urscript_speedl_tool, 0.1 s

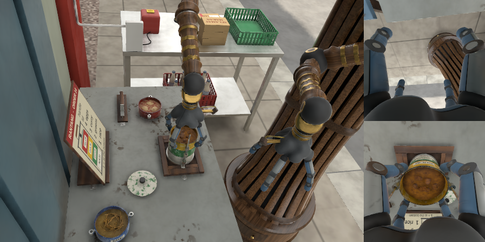R 123 897 794, 1 100 0, -56 0 -83, 113, tips 0 -68 178, 66 -1 179, 0 65 179, -67 -1 179. L 450 784 583, 0 100 0, -76 0 65, 195, tips 0 110 179, 110 0 179, 0 -110 179, -110 0 179. Base. Camera 1032, 9 71 70, 99 -13 0

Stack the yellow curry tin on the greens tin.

speedl(in_tool([-0.005, 0.003, 0.004, 0.00, 0.00, 0.00]), a=5) # right
rq_move(111) # right
set_thumb([0.000, -0.210, 0.039]) # right
set_index([0.371, 0.000, 0.090]) # right
set_middle([0.002, 0.335, 0.085]) # right
set_ring([-0.360, -0.018, 0.090]) # right
speedl(in_tool([0.000, 0.000, 0.000, 0.00, 0.00, 0.00]), a=5) # left
rq_move(0) # left
set_thumb([0.000, 0.000, 0.000]) # left
set_index([0.000, 0.000, 0.000]) # left
set_middle([0.000, 0.000, 0.000]) # left
set_ring([0.000, 0.000, 0.000]) # left
set_base([0.000, 0.000, 0.00])
